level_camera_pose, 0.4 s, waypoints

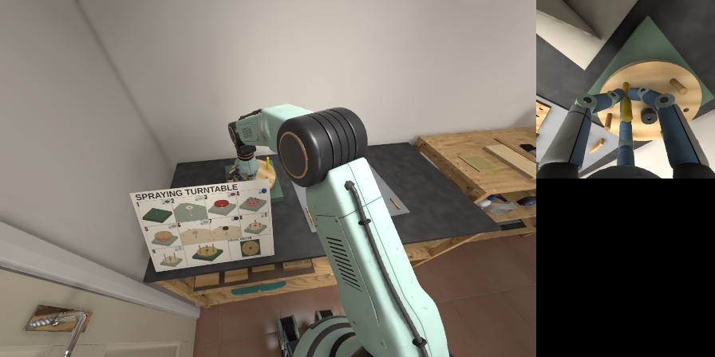R -81 573 490, 0 100 1, -38 -1 93, 6, tips 0 -10 146, 10 6 146, -10 6 146. Base. Camera 692, 0 74 67, 100 0 0
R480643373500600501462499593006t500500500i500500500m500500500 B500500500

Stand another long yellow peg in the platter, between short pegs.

R483644373500600501462499593000t500514492i481490488m520490487
